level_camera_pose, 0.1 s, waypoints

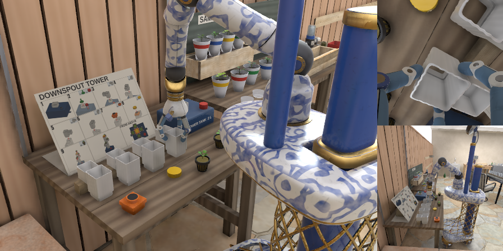R -45 623 1169, -1 100 0, -73 -1 68, 60, tips 0 -36 145, 34 18 146, -35 18 146. Base. Camera 710, 0 45 90, 100 0 0
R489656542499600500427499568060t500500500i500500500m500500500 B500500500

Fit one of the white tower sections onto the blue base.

R489642551499600500415499552046t500519493i468486487m532485487 B501500500
